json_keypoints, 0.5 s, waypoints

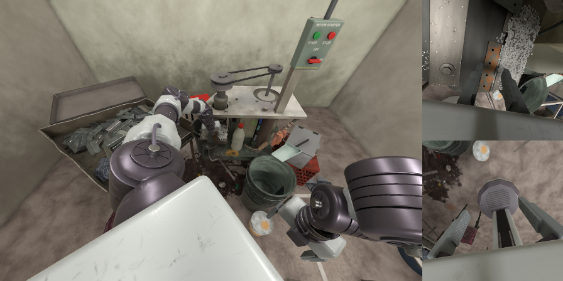R 309 1 429, 0 0 -100, 0 -100 0, 104. L 506 607 181, 36 4 -93, 77 -58 27, 37. Camera 98 68 897, 37 54 -75, 83 -56 0
{"right": {"points": [309.2, 1.2, 549.1, 309.1, 63.0, 429.0, 308.9, -61.0, 429.2]}, "left": {"points": [463.6, 602.4, 292.7, 528.4, 590.9, 188.3, 484.0, 624.1, 172.9]}}

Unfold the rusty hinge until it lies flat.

{"right": {"points": [309.3, 0.9, 549.0, 309.3, 62.9, 428.9, 309.1, -61.1, 429.0]}, "left": {"points": [470.5, 596.2, 309.3, 535.8, 584.1, 205.4, 491.8, 617.2, 189.6]}}
